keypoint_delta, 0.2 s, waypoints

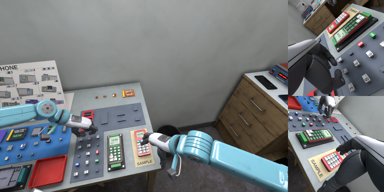R 35 547 228, -17 98 -7, -63 -6 77, 96, tips 15 -12 123, 21 106 124, 4 106 125. L -263 595 337, 0 100 -1, -97 0 -26, 4, tips 18 -33 107, 18 -61 108, 6 -44 74. Base. Camera 1455, 0 71 71, 100 0 0

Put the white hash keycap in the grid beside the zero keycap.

R500500500 L496503500507500506499500501t500500500i500500501m500500500 B500500500
